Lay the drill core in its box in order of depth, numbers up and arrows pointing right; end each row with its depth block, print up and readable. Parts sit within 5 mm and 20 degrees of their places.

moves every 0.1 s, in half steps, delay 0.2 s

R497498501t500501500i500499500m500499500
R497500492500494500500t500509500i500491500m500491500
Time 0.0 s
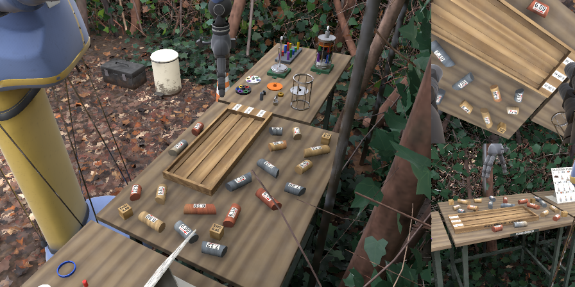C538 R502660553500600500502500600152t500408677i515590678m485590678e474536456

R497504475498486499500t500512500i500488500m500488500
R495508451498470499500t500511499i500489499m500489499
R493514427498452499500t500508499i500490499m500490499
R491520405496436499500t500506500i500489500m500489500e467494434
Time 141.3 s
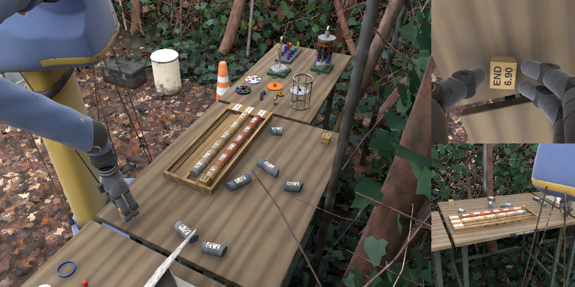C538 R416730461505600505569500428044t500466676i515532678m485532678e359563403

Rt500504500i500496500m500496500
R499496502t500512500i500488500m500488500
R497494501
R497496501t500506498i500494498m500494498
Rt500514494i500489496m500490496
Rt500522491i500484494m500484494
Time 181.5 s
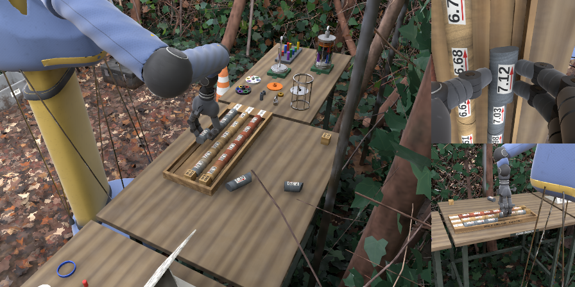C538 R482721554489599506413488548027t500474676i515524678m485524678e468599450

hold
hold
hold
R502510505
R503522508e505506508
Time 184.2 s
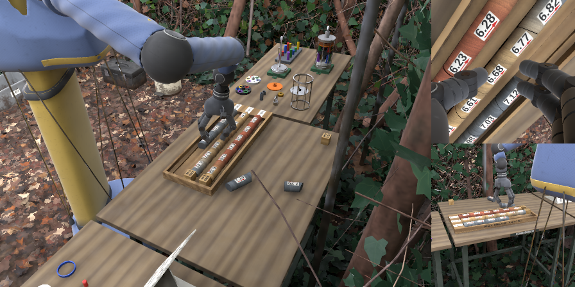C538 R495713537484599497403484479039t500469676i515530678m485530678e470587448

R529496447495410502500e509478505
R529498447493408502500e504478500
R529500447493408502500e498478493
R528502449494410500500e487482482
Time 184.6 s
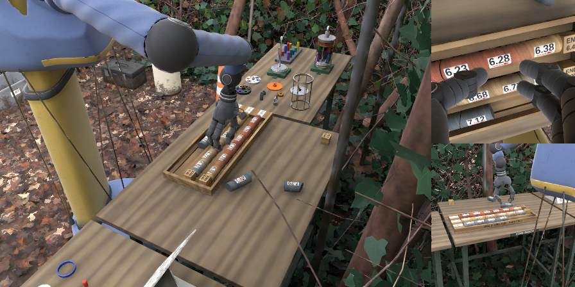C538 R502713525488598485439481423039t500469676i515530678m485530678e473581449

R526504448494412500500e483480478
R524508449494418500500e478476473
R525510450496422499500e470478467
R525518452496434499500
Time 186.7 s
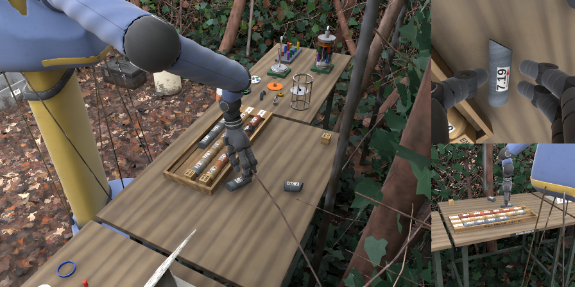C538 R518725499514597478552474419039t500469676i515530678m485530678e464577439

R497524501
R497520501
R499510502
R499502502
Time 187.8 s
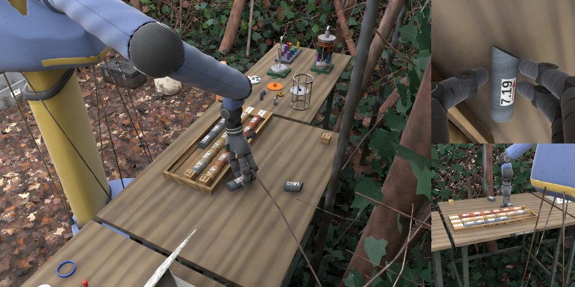C538 R519732499514597479552474419038t500469676i515529678m485529678e465581441

Rt500501500i500499500m500499500
Rt500510496i500491497m500491497
Rt500520492i500482494m500482494
Rt500527488i500477492m500477492
R499494502t500526489
R499478502
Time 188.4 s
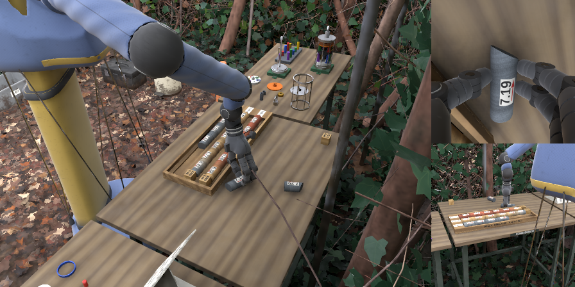C538 R519732499514597478552474419029t500475676i515526678m485526678e465581441

R497460503
R496442505e493468489
R493434508e497462492
R482436514499510502500
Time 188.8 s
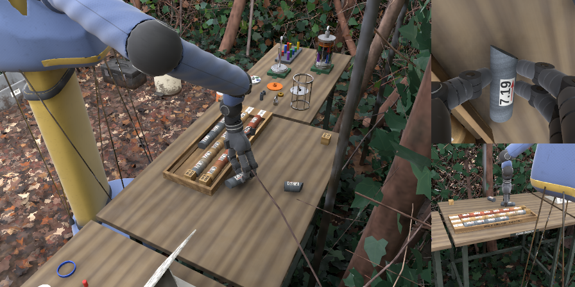C538 R518727499515597479552474419028t500475676i515525678m485525678e465579440

R468446522499524502500
R461458530502546501500
R455468534503566503500
R453478534503578503500
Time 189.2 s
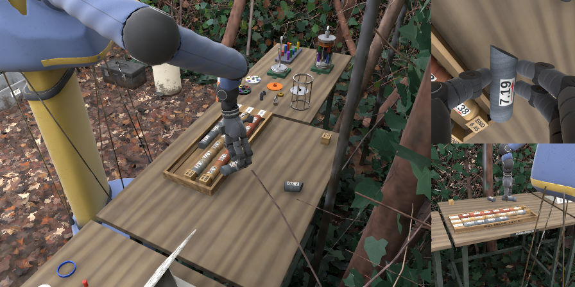C538 R514714502512597478542475413028t500475676i515525678m485525678e464572439

R453486534504586501500e514508514
R452490531504590501500
R451490533504592500500
R449494534504594500500
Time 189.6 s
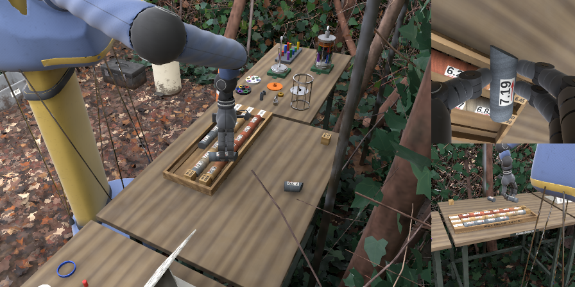C538 R504711509498598478485478404028t500475676i515525678m485525678e467573442

R447496533504596500500e477518481
R447498533505596498500e469520475
R446500535503596497500e464522471
R446502535503598497500e457522467
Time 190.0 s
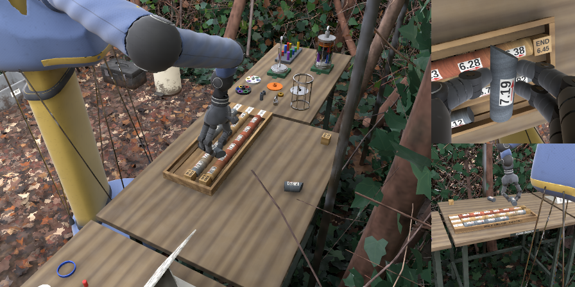C538 R492710516487598488424482437028t500475676i515525678m485525678e465577440

R447504533502596494500e453522465
R447506531502592494500e451524466
R447512533501582496500e459526474
R447518531501570498500e470526484
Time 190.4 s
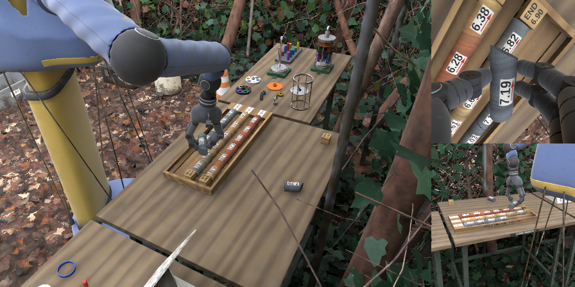C538 R481711524486599500401486503028t500475676i515525678m485525678e457581434

R455530530501546498500
R463538524501524498500
R477536515500510500500
R489528507
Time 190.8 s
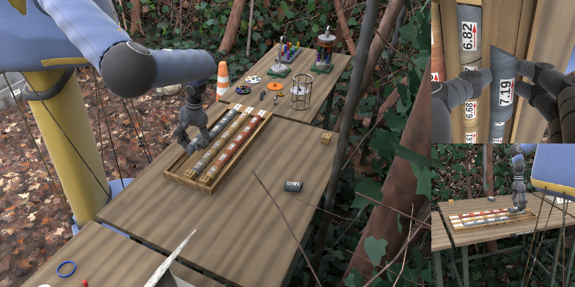C538 R471717530489599505412488546028t500475676i515525678m485525678e451587431

R497514503
R497502501
hold
hold
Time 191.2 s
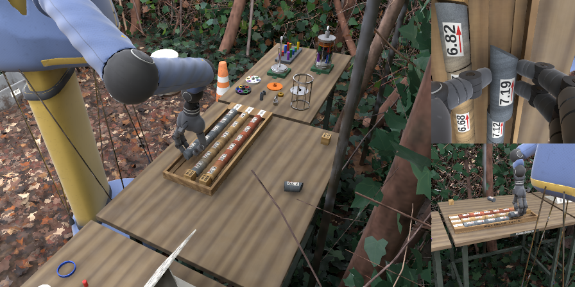C538 R469723531489599506413488548028t500475676i515525678m485525678e451592432

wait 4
R499494504
hold
hold
hold
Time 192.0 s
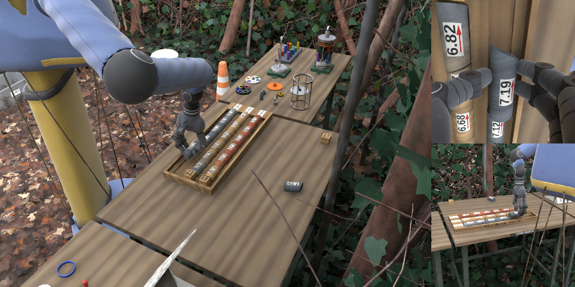C538 R469723531489599506413488548028t500475676i515525678m485525678e451592432

R501510503
R504522506500502500500
R505524508
R505518508
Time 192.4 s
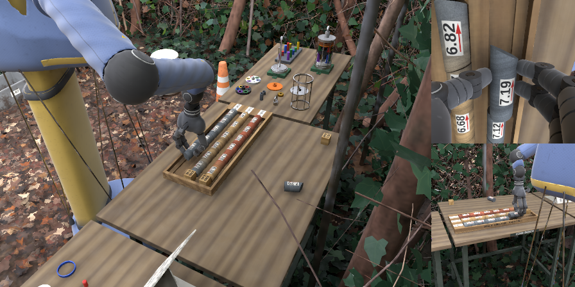C538 R469725532489599506413488548028t500475676i515525678m485525678e451593433

R502510507501500498500
R500502506
hold
hold
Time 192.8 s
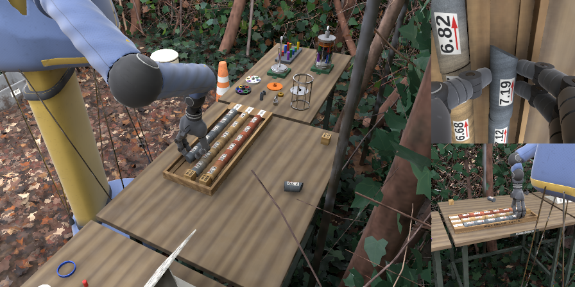C538 R471729533489599506414488549028t500475676i515525678m485525678e453596434

hold
R499498502t500514495i500489497m500489497
Rt500499500i500499500m500499500
Rt500499500i500501500m500501500
R500492500t500498500i500503500m500503500
R500476500t500498500i500504500m500504500
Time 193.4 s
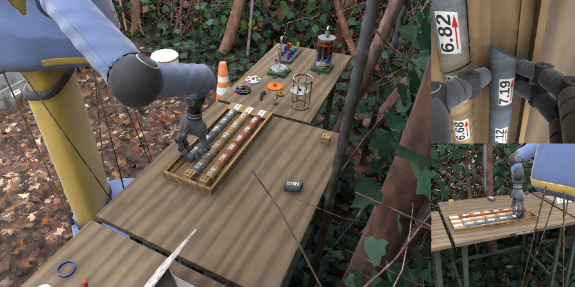C538 R471729533489599506414488549030t500472676i515525678m485525678e453596434

R504458500e499472491
R526442488500502500500t500498500
R555434474500508500500i500501500m500501500
R586446458499520502500i500501500
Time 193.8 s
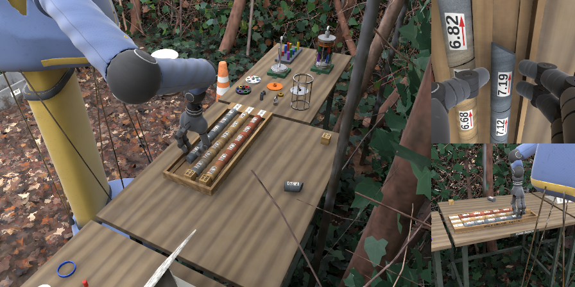C538 R472723532490599506414488549036t500470676i515529678m485529678e453593433

R605464448499530502500t500499500
R616480443498540499500e497476492
R616490441498546499500e503484499
R618492442498550499500e504494501
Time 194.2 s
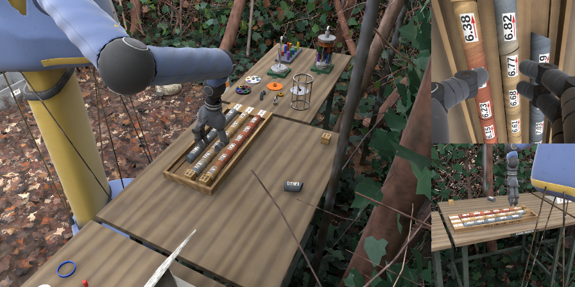C538 R492713522490599508424487563038t500469676i515530678m485530678e451585430

R614496442499550497500e507500505
R614498442499550497500e512500509
R616496443499548497500
R616498443499548497500
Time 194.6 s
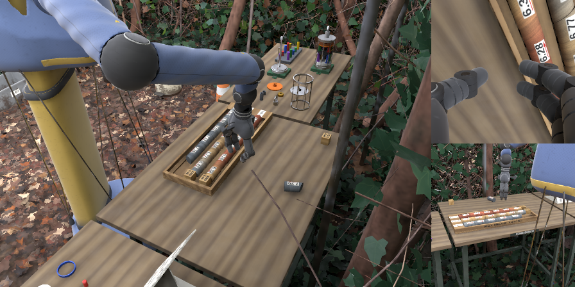C538 R519713509494599511453487587039t500469676i515530678m485530678e452582431

R615502445499550497500
R610510446499548497500
R602516451499544497500e541518539
R581526460499536497500
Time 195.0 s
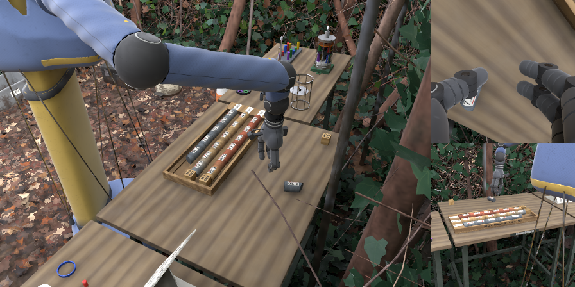C538 R545713496498599513488487598039t500469676i515530678m485530678e458584435

R560530471497526497500
R532532484497514497500
R513528494
R502516501
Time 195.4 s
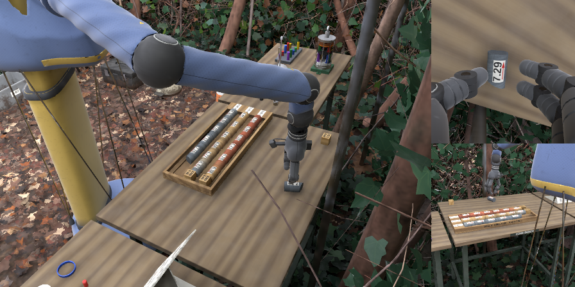C538 R562719488501599513512487598039t500469676i515530678m485530678e465588443

R497502501498500499500
hold
hold
R501508503
R501518503500502500500
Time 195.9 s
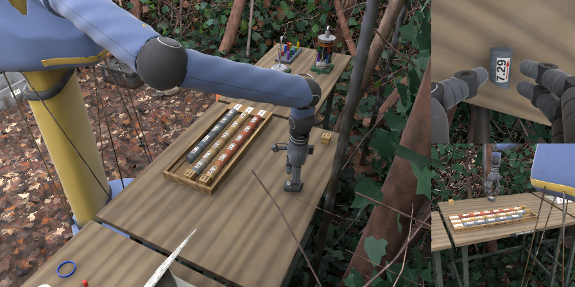C538 R563723487501599512513488598039t500469676i515530678m485530678e467591445

R499528502
R499532502
R499526502
R497516503
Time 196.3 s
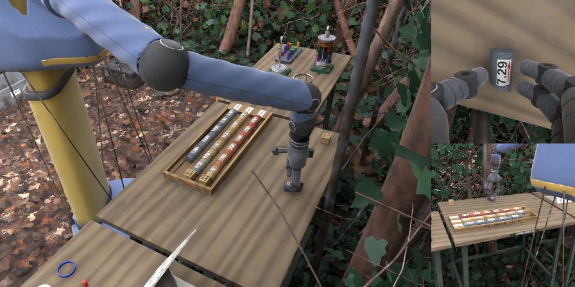C538 R563727487501599512514488598039t500469676i515530678m485530678e468593447

R497506503
hold
hold
Rt500504500i500496500m500496500
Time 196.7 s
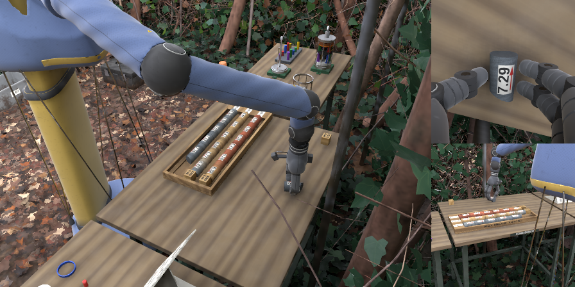C538 R563732488501599512513488598039t500469676i515530678m485530678e468596448

Rt500505500
Ri500496500m500496500
Rt500499500i500496500m500496500
Rt500504499i500497499m500497499
Rt500516495i500490497m500490497
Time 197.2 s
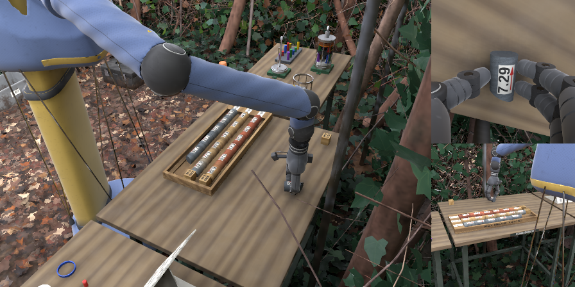C538 R563732488501599512514488598032t500471677i515526678m485526678e468596448

Rt500526490i500483494m500483494
Rt500528488i500480493m500480493
R497494501i500479492m500478492
R497480501
R497458503
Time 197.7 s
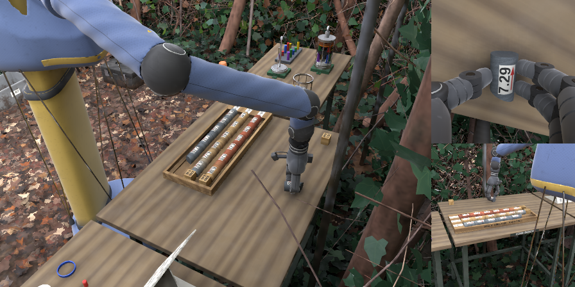C538 R563732488501599512514488598028t500475676i515525678m485525678e468596448

R492432505e495468485
R481416510500498500500e488458476
R458420520500494500500e478462468
R430438531500488500500e467474462
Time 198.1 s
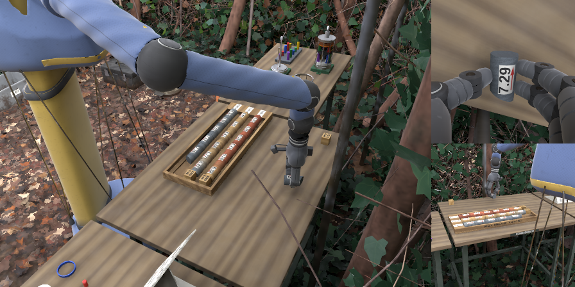C538 R562722488502599512513488598027t500475676i515525678m485525678e467591445

R414460536500478500500e463482462
R407478537501470503500e463486467
R405490537501464503500
R401496535501460503500
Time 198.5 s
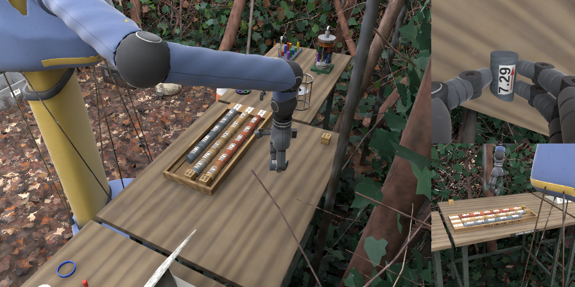C538 R547710494501599511501488599027t500475676i515525678m485525678e458584436

R402496533501460503500
R400498533499460502500
R400498533499460502500e473496481
R401498531501460503500e473494481
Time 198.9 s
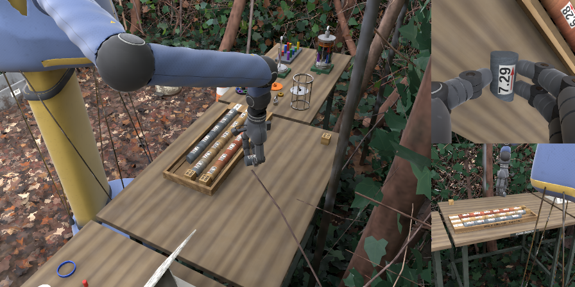C538 R526710501497599511472488595027t500475676i515525678m485525678e450582429

R399498530501458503500e473494481
R400498528502458501500
R400500528501460503500
R400502528499460502500
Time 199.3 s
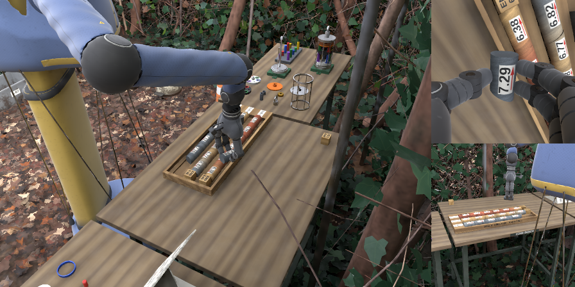C538 R504710507494599510444489582027t500475676i515525678m485525678e444581425

R400506526499460502500
R400510526499462502500e483504489
R403516525500470500500e483510494
R407522525500476500500e483516494
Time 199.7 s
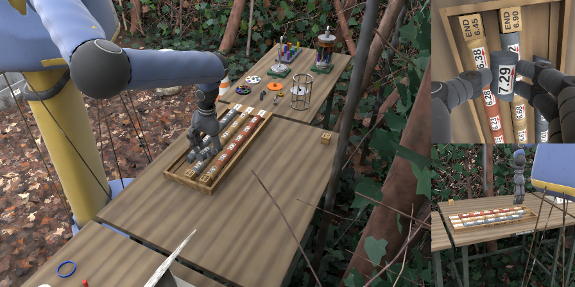C538 R482711513491599507422489562027t500475676i515525678m485525678e439582422

R425532519501486503500e486522497
R446538514501494503500e490520498
R469534508e493520502
R490524505e496514500
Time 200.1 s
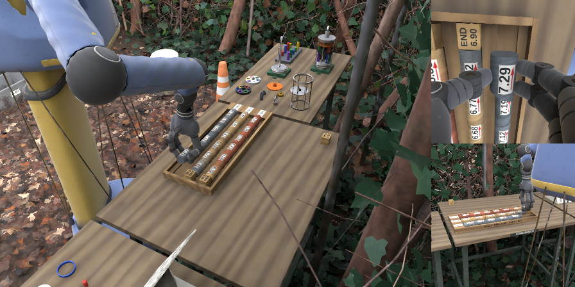C538 R464718517490599506414488549027t500475676i515525678m485525678e437585421

R497514503500500500500
hold
R497496501
hold
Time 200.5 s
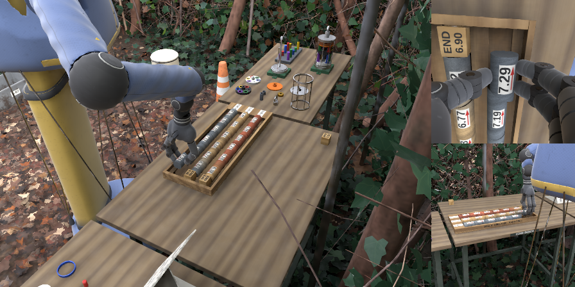C538 R461723518489599506414488549027t500475676i515525678m485525678e437589422

R499498502
R502508505
R504518506500498500500
R505522508
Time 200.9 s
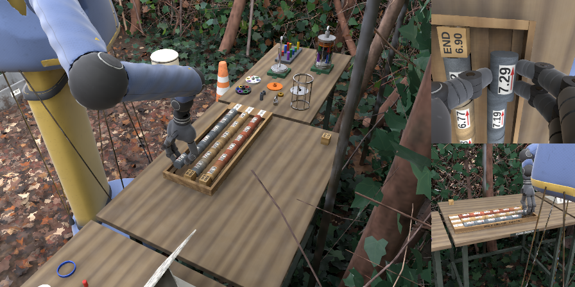C538 R462723518490599506414488549027t500475676i515525678m485525678e437589422

R503518510
R502510507
R500502506
R499498504
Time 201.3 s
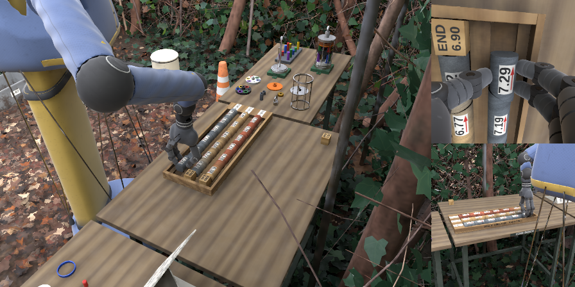C538 R463728519489599506413488548027t500475676i515525678m485525678e439592424

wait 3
R499498502t500513496i500489497m500489497
Rt500501500i500499500m500499500
R500496500t500499500i500501500m500501500
R500492500t500498500i500503500m500503500
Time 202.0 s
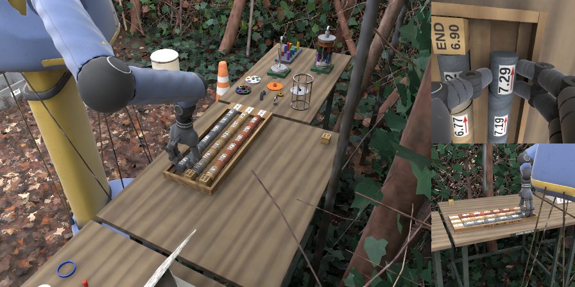C538 R463729519489599506413488548028t500475676i515525678m485525678e439592425

R499478502t500498500i500503500m500503500
R503460503t500498500
R524444509500504500500t500498500i500502500m500502500
R551436517500508500500t500498500e521470506
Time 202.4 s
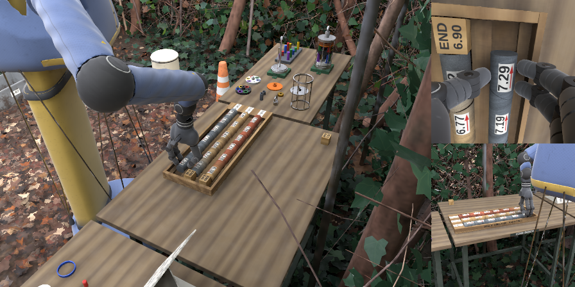C538 R463727519489599506413488548033t500472676i515528678m485527678e439591424

R583446525498518499500t500498500i500501500m500501500e542476520
R606464530498532499500m500501500e553484531
R618478532498548499500
R620486533496560499500
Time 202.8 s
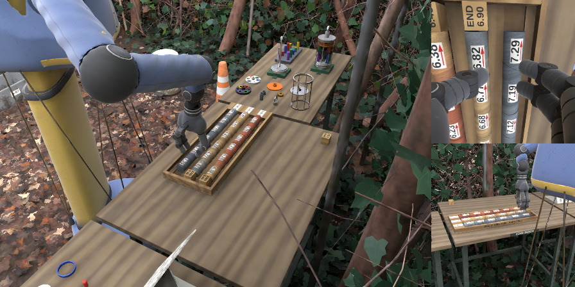C538 R474715522491599507417488554037t500470676i515529678m485529678e444586426

R616494533496572499500
R616496533496580499500e550512543
R616496531496582499500e554508548
R618496532496584499500
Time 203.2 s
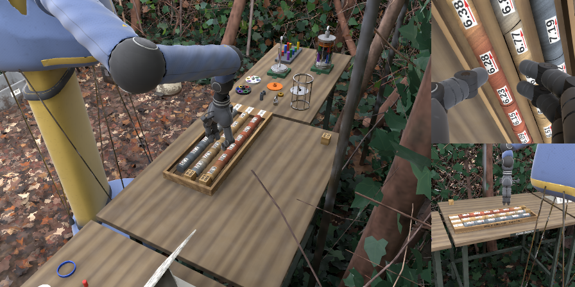C538 R501713529493599508448490585038t500469676i515530678m485530678e456587435

R618496534496584500500
R618498534496584500500
R616498531497582501500
R618496532498584499500e553516569
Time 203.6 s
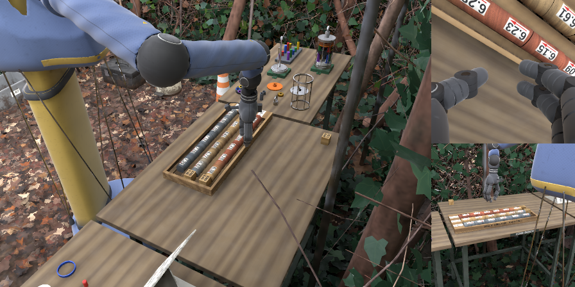C538 R527712536497600508509492599039t500469676i515530678m485530678e469590447

R616496531497584501500
R618496532497584501500
R618498532497584501500
R618498532497584501500
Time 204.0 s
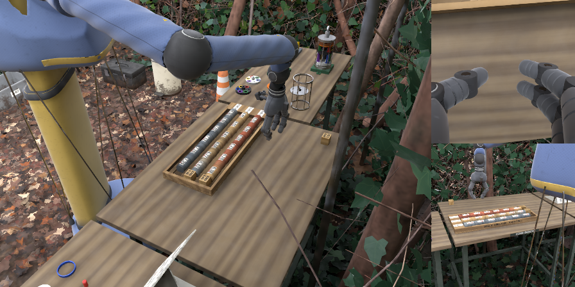C538 R554712543499600507567495574039t500469676i515530678m485530678e481594463

R616500531498584499500
R616502531500582500500e551514620
R606508530500578500500e549512630
R598512529500574500500e546502639
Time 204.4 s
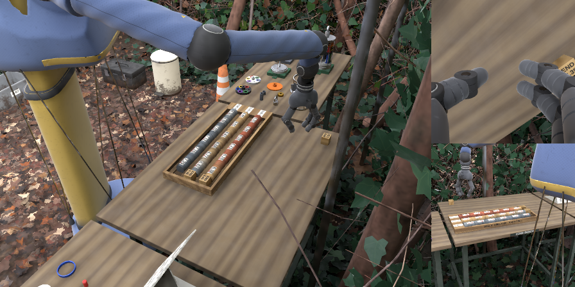C538 R581712550501600506598498519039t500469676i515530678m485530678e493598485

R581518522499562497500e537502634
R563520515499548497500e526504630
R537524510499534497500e515508606
R518520504497520497500e506510575
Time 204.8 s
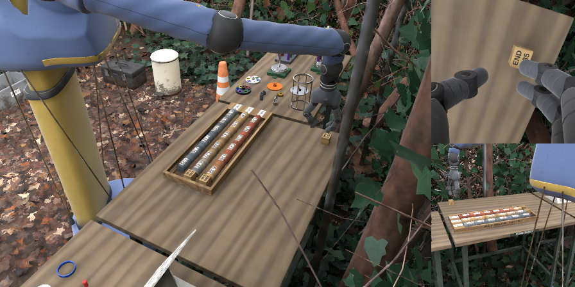C538 R603716556501600507594501466039t500469676i515530678m485530678e503599513

R505512498
R498502499499502497500
hold
hold
